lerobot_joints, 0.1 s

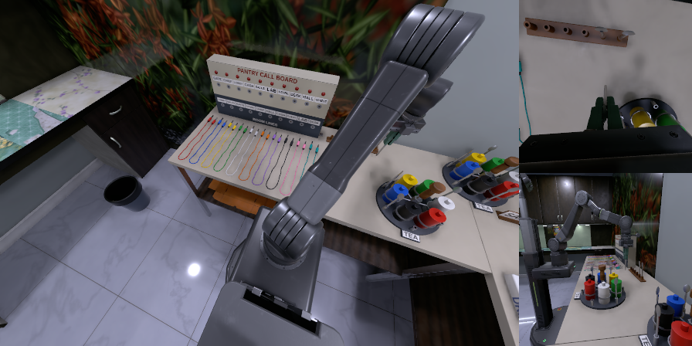R joints 23 48 65 0 68 -36, 589 -290 170, 0 0 -100, 22 -97 0, 5. Torso joints 469. Base. Camera -101 25 699, 53 21 -82, 37 -93 0
{"j1.pos": 22.6, "j2.pos": 47.5, "j3.pos": 64.5, "j4.pos": 0.2, "j5.pos": 67.8, "j6.pos": -35.6, "grip.pos": 5, "t1.pos": 468.7, "forward.pos": 0.0, "left.pos": 0.0, "turn_left.pos": 0.0}

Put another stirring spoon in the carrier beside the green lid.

{"j1.pos": 24.0, "j2.pos": 46.8, "j3.pos": 65.7, "j4.pos": -0.1, "j5.pos": 67.0, "j6.pos": -27.8, "grip.pos": 0, "t1.pos": 468.7, "forward.pos": -0.2, "left.pos": 0.0, "turn_left.pos": 0.0}
